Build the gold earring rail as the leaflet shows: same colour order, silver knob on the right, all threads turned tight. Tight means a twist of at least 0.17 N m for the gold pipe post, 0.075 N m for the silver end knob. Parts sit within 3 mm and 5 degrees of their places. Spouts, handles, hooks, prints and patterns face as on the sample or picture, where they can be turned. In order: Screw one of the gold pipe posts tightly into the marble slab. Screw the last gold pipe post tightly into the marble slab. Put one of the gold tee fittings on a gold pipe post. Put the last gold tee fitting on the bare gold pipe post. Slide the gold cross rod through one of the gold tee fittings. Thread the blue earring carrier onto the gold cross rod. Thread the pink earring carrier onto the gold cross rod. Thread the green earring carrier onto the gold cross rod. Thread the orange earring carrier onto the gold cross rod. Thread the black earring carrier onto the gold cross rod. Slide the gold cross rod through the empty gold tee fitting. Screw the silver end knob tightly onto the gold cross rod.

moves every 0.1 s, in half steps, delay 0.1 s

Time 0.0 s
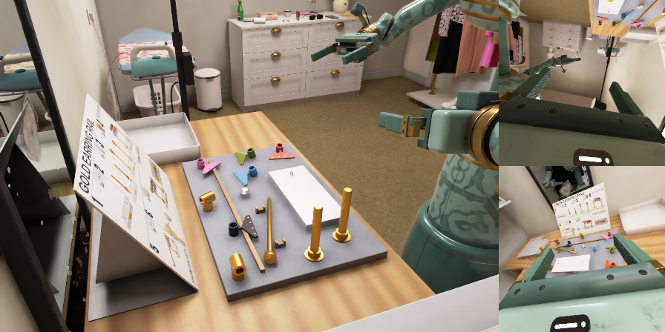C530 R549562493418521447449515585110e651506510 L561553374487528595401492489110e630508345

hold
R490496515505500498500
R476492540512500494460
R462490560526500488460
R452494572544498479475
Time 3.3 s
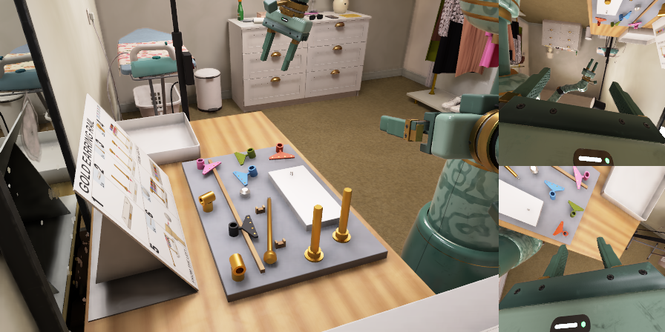C530 R514565492468595501420473554055e574481542 L561553371486528595401492488110e630508343

B505508504
B506508504
B506508503
B505507503
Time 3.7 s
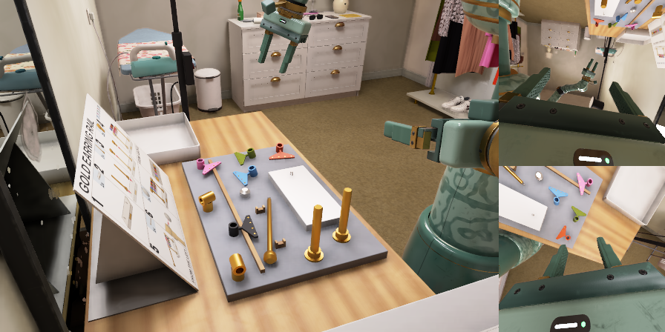C530 R513565487468595501420473553055e572481537 L560553366485528595401492487110e630508339

B503505502
B502504502
hold
hold
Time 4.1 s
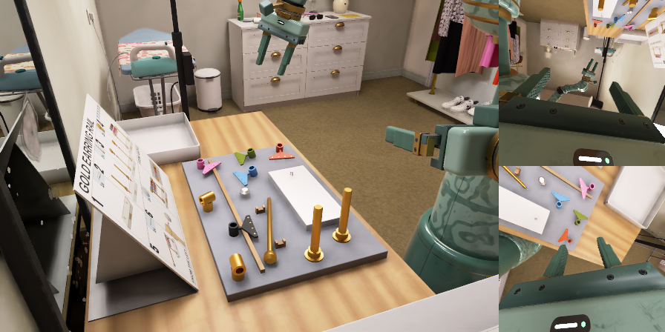C530 R512565483468595500419473552055e570481534 L560553363485528595401492486110e630508336

B501500500
B502502501
hold
B502503501
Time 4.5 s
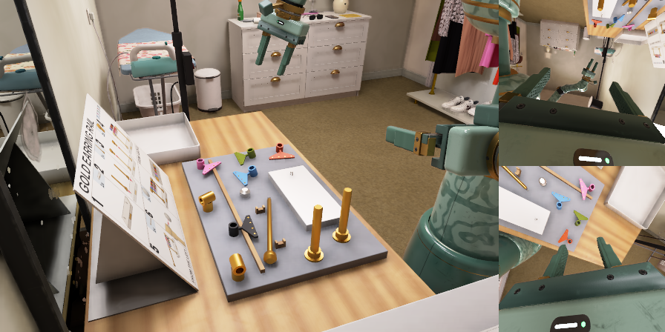C530 R511565483468595500419473552055e570481533 L560553363485528595401492486110e630508335

B503504501
B503504502
B503504502
B503504502
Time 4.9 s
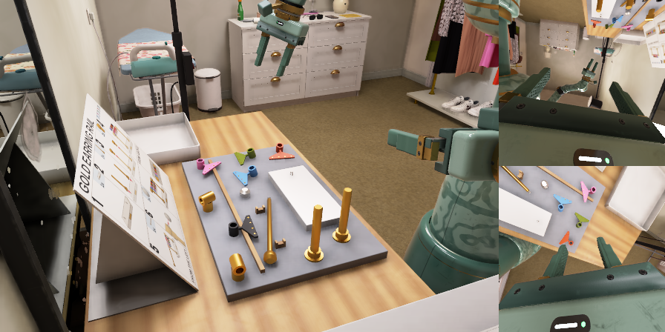C530 R510565480468595500419473552055e569481531 L560553360484528595401492486110e629508334

B503504502
B502504502
B502503501
B501502501
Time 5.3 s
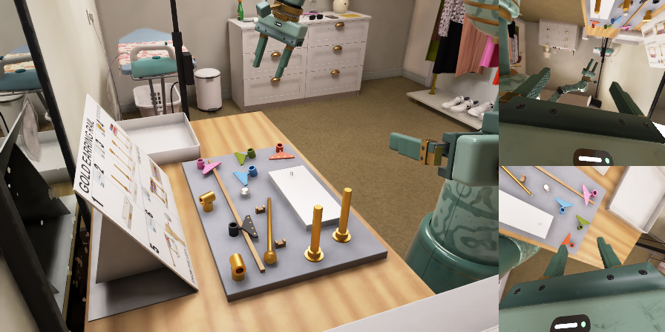C530 R510565478468595500419473551055e568481529 L559553358484528595401492485110e629508332

hold
hold
hold
hold
